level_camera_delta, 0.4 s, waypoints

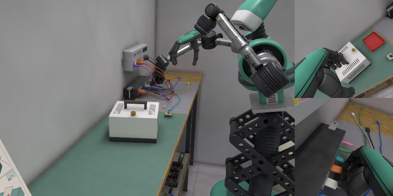R 32 511 1861, -39 92 6, 28 6 96, 0, tips 18 38 106, 18 59 108, 6 43 74, -10 40 66, -21 39 59. L 154 230 1211, 0 100 0, 97 0 -26, 61, tips 15 -9 125, 21 -85 126, 4 -85 125, -12 -86 122, -27 -87 110. Base. Camera 538, 0 30 95, 100 -1 0

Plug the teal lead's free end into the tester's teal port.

R505500501503496496500t501508495i502492496m500500495r500500495l500500497 L497501501500500500501t500500500i500501500m500500500r500500500l500500500 B501500501
